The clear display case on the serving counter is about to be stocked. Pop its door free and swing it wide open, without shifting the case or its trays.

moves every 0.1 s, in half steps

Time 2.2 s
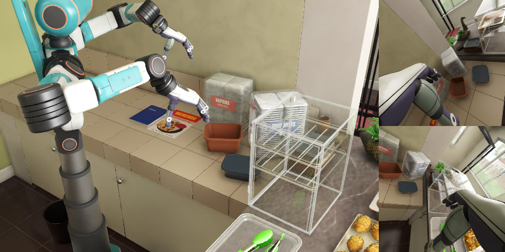C530 R493650520500600500594500533093t515490622i521603619m504605623r487605619l472601598e416601449 L484642632500600500406500467093t515510622i521397619m504395623r487394619l472398598e420614693

hold
Rm500499500
Ri498500500m500485501r500493502l500498501
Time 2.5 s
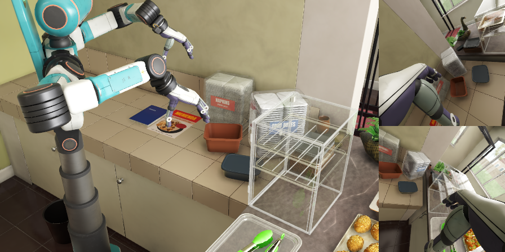C530 R493650520500600500594500533093t515490622i521603619m504604623r487605620l472601598e416601449 L484642632500600500406500467093t515510622i521397619m504395623r487394619l472398598e420614693

Ri496500500m500461494r500464501l501481507
Ri495500500m501443477r501442485l504457503
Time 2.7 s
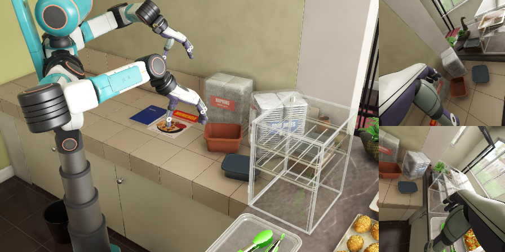C530 R493650520500600500594500533085t515490622i518603619m504576621r487581622l472589604e416601449 L484642632500600500406500467093t515510622i521397619m504395623r487394619l472398598e420614693

Rm502451466r503441464l509441481
Rm502472471r504464462l509453467
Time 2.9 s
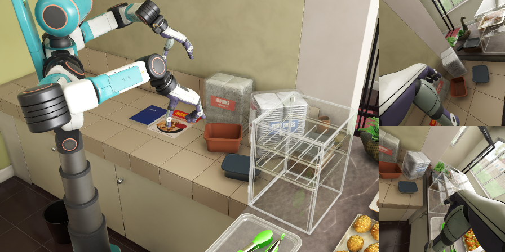C530 R493650520500600500594500533070t515490622i516603619m505547603r489546606l475556601e416601449 L484642632500600500406500467093t515510622i521397619m504395623r487394619l472398598e420614693

Rm501490485r503485473
Rm501497494r501498490l503494489
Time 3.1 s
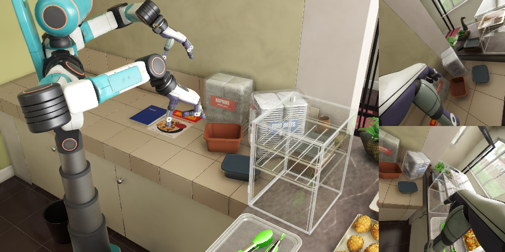C530 R493650520500600500594500533065t515490622i516603619m506537588r491532582l481533575e416601449 L484642632500600500406500467093t515510622i521397619m504395623r487394619l472398598e420614693

Rm500499498r500499495l502499498
R500502500l501499498 L500498500
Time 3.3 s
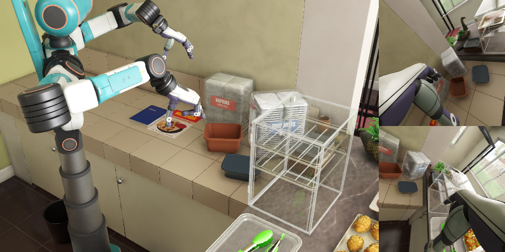C530 R493650520500600500594500533065t515490622i516603619m506536587r491532580l481533574e416601449 L484642632500600500406500467093t515510622i521397619m504395623r487394619l472398598e420614693

R500508500r500499497l501500496e498498502 Le502502500
R500514500l501500497e497502505 Le502508500
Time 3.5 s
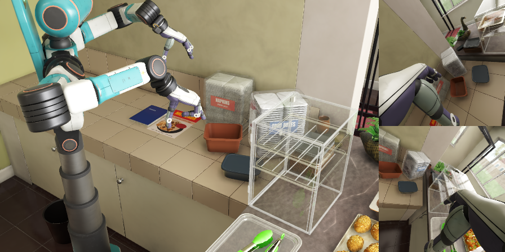C530 R493652520500600500594500533065t515490622i516603619m506536587r491532579l481532571e415600450 L484642632500600500406500467093t515510622i521397619m504395623r487394619l472398598e420614693

R498520500e497510505 L498498500e504512497
R500526500e496514503 Le504512497
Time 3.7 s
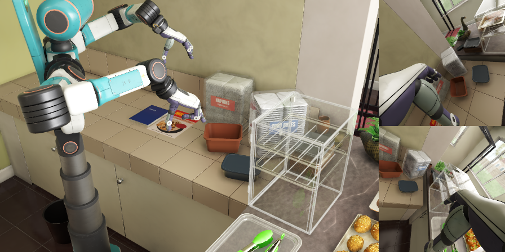C530 R493654520500600500594500533065t515490622i516603619m506536587r491532578l481532571e415602450 L484642632500600500406500467093t515510622i521397619m504395623r487394619l472398598e420616693

R500532500e499518504 Le506514497
R498536500e497522505 Le508518497
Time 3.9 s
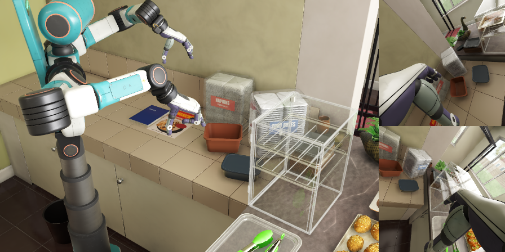C530 R493659520500600500594500533065t515490622i516603619m506536587r491532578l481532571e415603451 L484642632500600500406500467093t515510622i521397619m504395623r487394619l472398598e421617693

R500536500e497524505 Le508518497
R500536500e497524505 Le507518495
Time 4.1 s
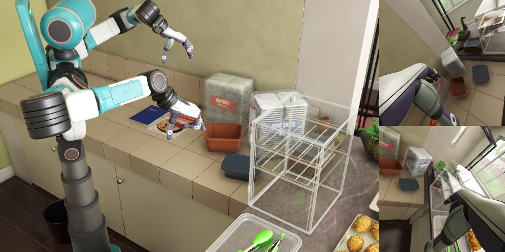C530 R493663520500600500594500533065t515490622i516603619m506536587r491532578l481532571e415606451 L484642632500600500406500467093t515510622i521397619m504395623r487394619l472398598e421619693

R498536500e497526505 Le507518495
R498534500e497524505 Le507518495
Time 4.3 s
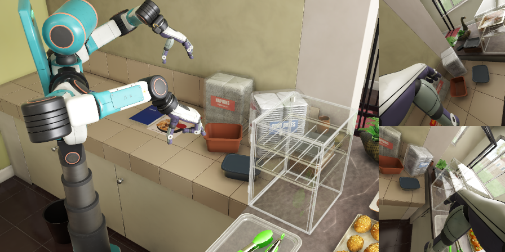C530 R493667520500600500594500533065t515490622i516603619m506536587r491532578l481532571e414609452 L484642632500600500406500467093t515510622i521397619m504395623r487394619l472398598e422621692

R500530498e497520507 Le508516497
R500526498e497516505 Le506514497
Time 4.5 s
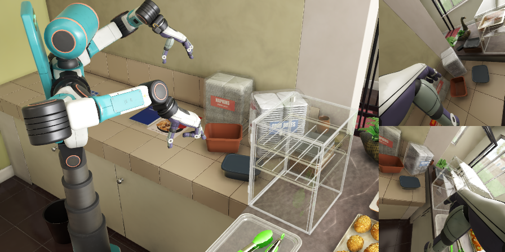C530 R493670520500600500594500533065t515490622i516603619m506536587r491532578l481532571e414611452 L484642632500600500406500467093t515510622i521397619m504395623r487394619l472398598e423623692

R498520500e497512505 L500500500e504510497
R498514500e497506505 Le504508497
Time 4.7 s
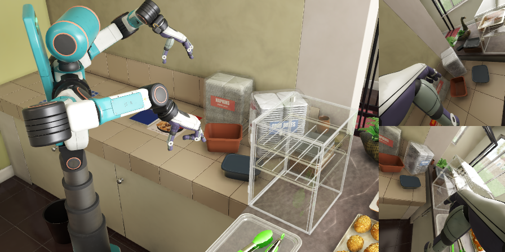C530 R493672520500600500594500533065t515490622i516603619m506536587r491532578l481532571e413613453 L484642632500600500406500467093t515510622i521397619m504395623r487394619l472398598e423624691

hold
hold
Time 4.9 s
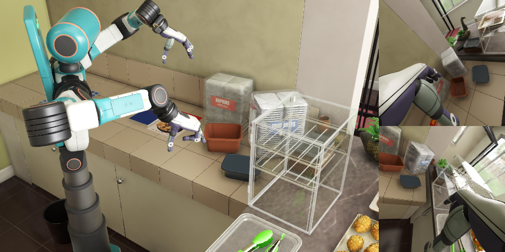C530 R493673520500600500594500533065t515490622i516603619m506536587r491532578l481532571e413613453 L484642632500600500406500467093t515510622i521397619m504395623r487394619l472398598e424625691

hold
hold
hold
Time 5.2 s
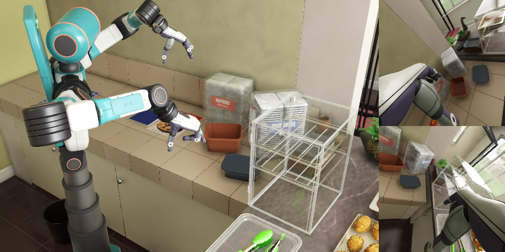C530 R493673520500600500594500533065t515490622i516603619m506536587r491532578l481532571e413613453 L484642632500600500406500467093t515510622i521397619m504395623r487394619l472398598e424625691

R503500504497500496500t500501500 L505502495500502498500
R507502507495500493500t500504500i499496501 L512502488e501488496
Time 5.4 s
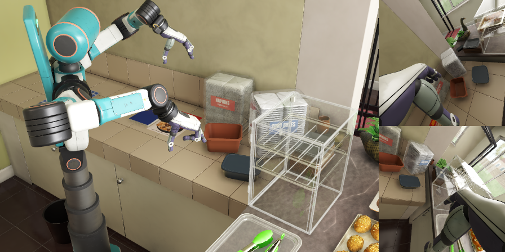C530 R494673521502600499594499533064t515491622i516603619m506536587r491532578l481532571e414613453 L485642631501600500405501468093t515510622i521397619m504395623r487394619l472398598e424625691

R515506516488500488500t500508500i499493502 L523504480501504494500e501480494
R524510524483500483500t500510500i500491502 L534504472500508490500e510490488
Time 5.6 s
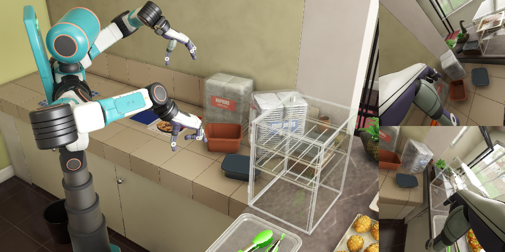C530 R496674523507600493594496533056t515496622i515598620m506536587r491532578l481532571e417615453 L488643628504600500405504469093t515510622i521397619m504395623r487394619l472398598e424623690

R534512537480498477500t500510499i500492502 L545506462500510490500
R542512544480498475500t500510495i500493499 L552508457500512488500
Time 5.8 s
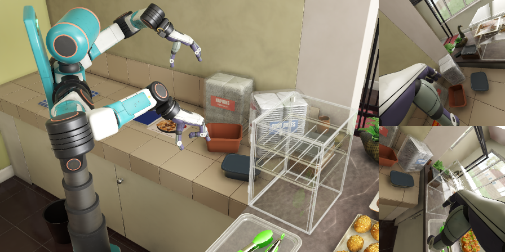C530 R500675527516598486593490535047t515503621i515593621m506536587r491532578l481532571e426621453 L493643624508600500404507473093t515510622i521397619m504395623r487394619l472398598e427623688

R539510538485500480500t500511489i500491493 L545506462500510490500
R529508526490500485500t500509487i500490487 L532504473499506492500
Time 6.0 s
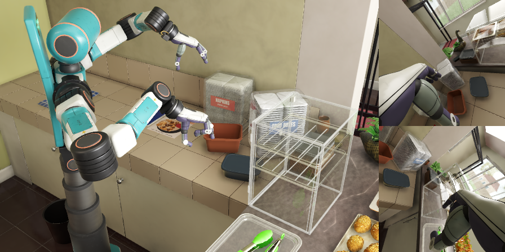C530 R505676531523596481592485535036t515511614i515586617m506536587r491532578l482532571e437637454 L498644620511599500403511477093t515510622i521397619m504395623r487394619l472398598e430624685

R524508520490502487500t501510490i501490486 L525502478499506492500
R522508523490500489500t501509493i501490491 L525502480499506494500
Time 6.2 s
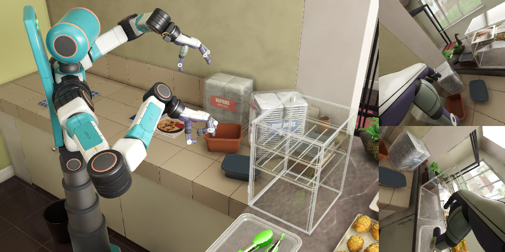C530 R507677533527594478592482535027t516516608i516579608m506536587r491532578l482532571e444654457 L501644618514599499403513479093t515510622i521397619m504395623r487394619l472398598e432624683

R527510530490500489500t502510495i502490496 L530504475499506494500
R544514544485500482500t500505498i500496498m500500499r500499499l501500499 L546506460500508490500
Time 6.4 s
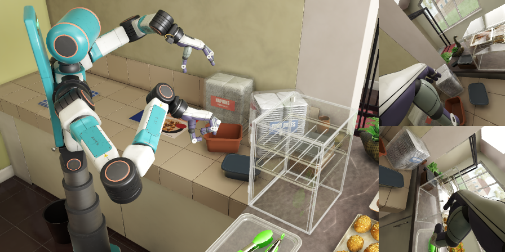C530 R511678536531591474591479536018t517522605i517573606m506536587r491532578l482532571e450664463 L505645614516599499403516482093t515510622i521397619m504395623r487394619l472398598e434625681

R561520561480498475500t500500499i500498499r500499500l501500500 L562506447500512486500e532506462
R570524570477498473500t500501500i500498500 L572508442499514484500e534508458
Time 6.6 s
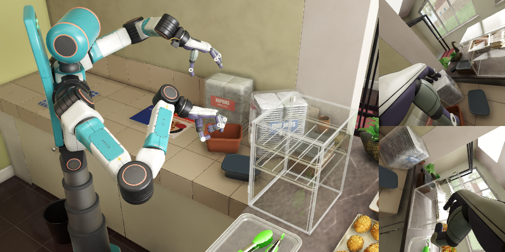C530 R519680543540585467588473539018t517522605i517573605m506536586r491531578l482532570e457673472 L514645608521598498403521487093t515510622i521397619m504395623r487394619l472398598e438626677

R570522570477500473500t500506498i501493498m500499499r500500498l501500499 L572508442499512484500e533512456
R570522568477500473500t500501500i500499500m500500501r500501500l500500501 L570508442499512484500
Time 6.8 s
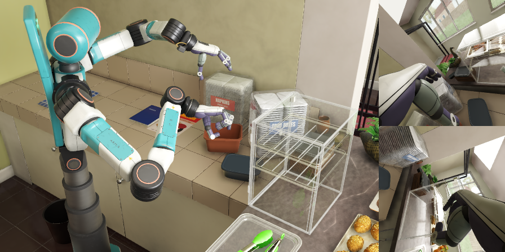C530 R525682549546580461586470540014t517524604i517571605m506536586r491531578l482532570e464680482 L520646603525597497404525490093t515510622i521397619m504395623r487394619l472398598e442627672

R574524567477498473500t500502499i500497499m500500501r500500499l500500501 L572506442501514484500
R575526565477498471500t501498500i500502501m500501501r500500501 L571508440499514484500
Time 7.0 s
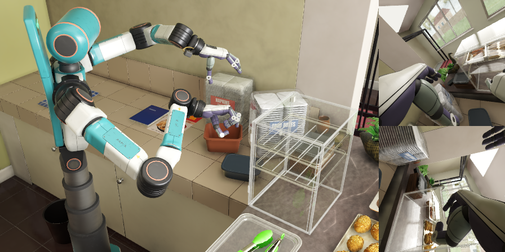C530 R533684557554571455583465543013t517525604i517570605m506536586r491532578l481532570e468684491 L528647597531595496405530495093t515510622i521397619m504395623r487394619l472398598e446629666

R575526563477498471500 L569508440499514484500
R574526559477498473500t500499500e522514563 L570508442499514482500e526516445
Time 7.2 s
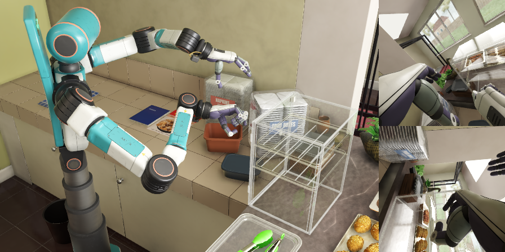C530 R544687565562558448578460548014t518524604i517571605m506536587r491531579l481532571e471687500 L538648588537593494407537502093t515510622i521397619m504395623r487394619l472398598e449631660

R574526555479498471500e522510561 L572510442499514482500e523514444
R573526549479498471500r500500499e518510558 L570512442499514482500
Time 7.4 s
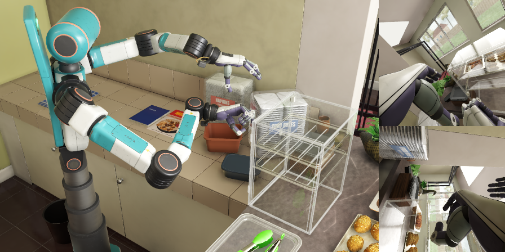C530 R552690572568546443573455552015t517524604i517571605m506536587r491531579l481532571e473688507 L547650582542590492410543507093t515510622i521397619m504395623r487394619l472398598e452632653

R570528543477498473500e513508557 L568512444499514484500
R564524534477498473500e510504551 L563512449499514484500e515504441
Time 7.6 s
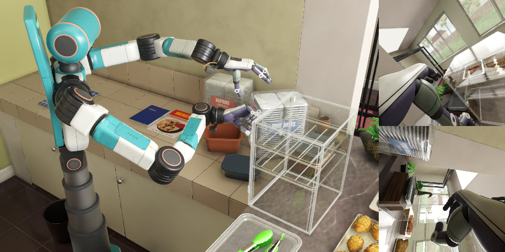C530 R560692577572534440568453556015t517524604i517571605m506536587r492531578l481532571e475689514 L554651576547588490413548511093t515510622i521397619m504395623r487394619l472398598e455634646

R559524525477498473500e509502545 L557512452499514482500e511502443
R551520514480498475500 L552510457499514482500e508512448
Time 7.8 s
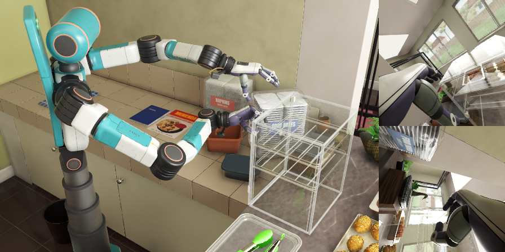C530 R566694579575521438563451560015t517524604i517571605m506536587r492531578l481532571e476689520 L561652571552585487417553516093t515510622i521397619m504395623r487394619l472398598e456634640

R541518505482498477500 L547512464500512486500
R532514497483498481500 L538512470500510488500
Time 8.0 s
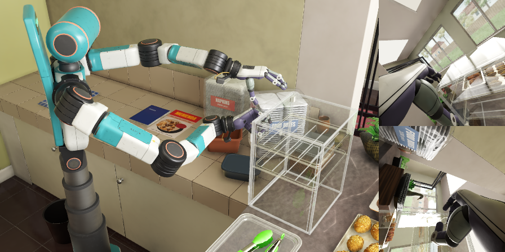C530 R570695580577510437559450564015t517524604i517571605m506536587r492531578l481532571e476688524 L566654567555582485420557520093t515510622i521397619m504395623r487394619l472398598e457636633

R523512492486498486500 L528510475498508488500
R513506494492498489500 L520506485499506492500
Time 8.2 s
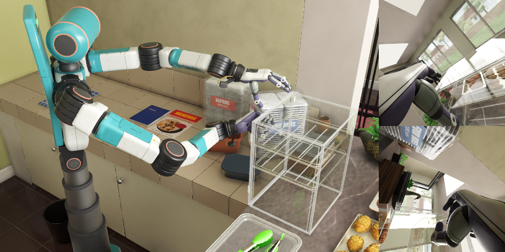C530 R573696579578503437556450566015t517524604i517571605m506536587r492531578l481532571e477688525 L569655564558580483423560522093t515510622i521397619m504395623r487394619l472398598e457638629

R507504495495500493500 L511504492499504494500
hold
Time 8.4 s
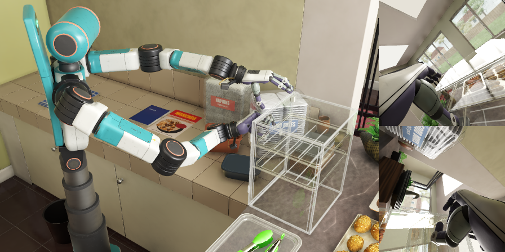C530 R573696579578500437555450567015t517524604i517571605m506536587r492531578l481532571e477689526 L570655564559579482424561523093t515510622i521397619m504395623r487394619l472398598e457639627

hold
L500498500500500500500
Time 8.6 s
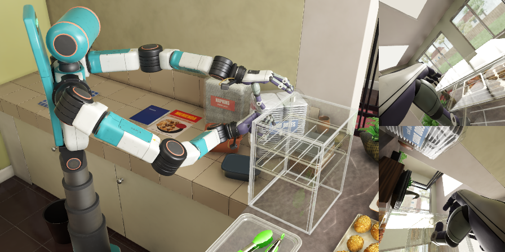C530 R573696579578500437555450567015t517524604i517571605m506536587r492531578l481532571e477689526 L570655564559579482425562523093t515510622i521397619m504395623r487394619l472398598e457639627

hold
L498498500
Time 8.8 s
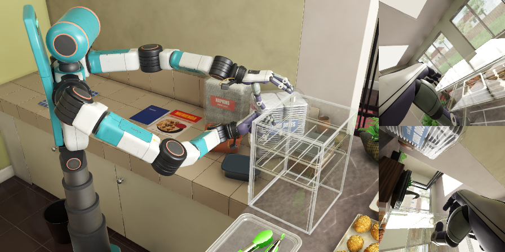C530 R573696579578500437555450567015t517524604i517571605m506536587r492531578l481532571e477689526 L570655563559579482425562523093t515510622i521397619m504395623r487394619l472398598e457639626

hold
hold
hold
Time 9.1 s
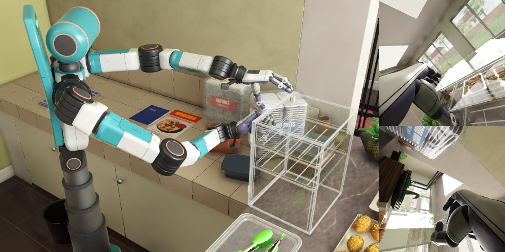C530 R573696579578500437555450567015t517524604i517571605m506536587r492531578l481532571e477689526 L570655564559579482425562523093t515510622i521397619m504395623r487394619l472398598e457639627

hold
R509500490 L504512499
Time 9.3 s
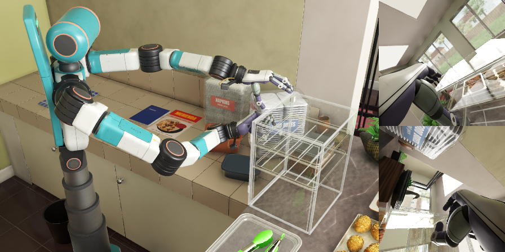C530 R574696579578500437555450567015t517524604i517571605m506536587r492531578l481532571e477689526 L570655564559579482425562523093t515510622i521397619m504395623r487394619l472398598e457639627

R517500483 L510524498
R523500480 L510532496
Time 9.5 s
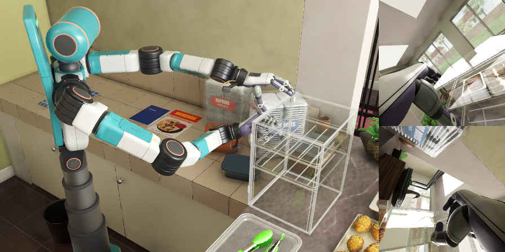C530 R575696577578500437555450567015t517524604i517571605m506536587r492531578l481532571e477688525 L571658564559579482425562523093t515510622i521397619m504395623r487394619l472398598e457641625

R525500480 L504532497
R523498480 L500528500
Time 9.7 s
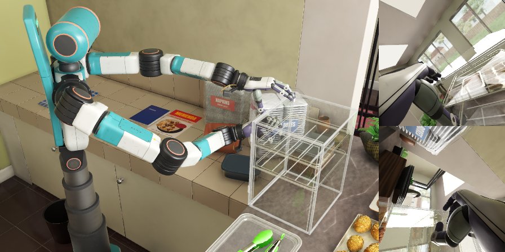C530 R579697574578500437555450567015t517524604i517571605m506536587r492531578l481532571e477688525 L572662563559579482425562523093t515510622i521396619m504394623r487394619l472398598e457643624

R521498480t500501500i500498500 L498528500
R518500485t500505501i500495500 L500534500
